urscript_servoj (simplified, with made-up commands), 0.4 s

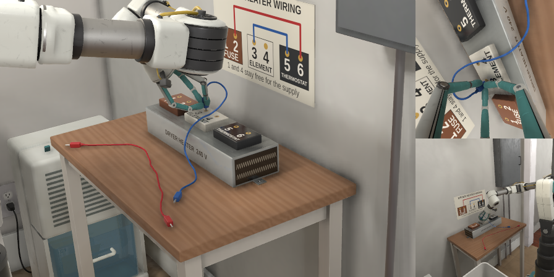R joints 79 17 -88 97 -143 84 141, 632 64 119, 65 0 -76, -39 85 -34, 5, tips 0 -13 198, 3 2 197, -8 6 198. Torso joints 366. Camera -251 -1286 719, 51 77 -40, 82 -57 -6
servoj([1.3747, 0.3034, -1.5312, 1.7009, -2.4927, 1.4591, 2.4587])
rq_move(248)
set_thumb([0.000, -0.013, 0.198])
set_index([0.003, 0.002, 0.197])
set_middle([-0.008, 0.006, 0.198])
set_torso([0.366])

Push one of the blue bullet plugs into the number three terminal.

servoj([1.3816, 0.2984, -1.5157, 1.6383, -2.4021, 1.4380, 2.3992])
rq_move(214)
set_thumb([-0.001, 0.015, 0.186])
set_index([-0.018, -0.012, 0.186])
set_middle([0.022, -0.019, 0.178])
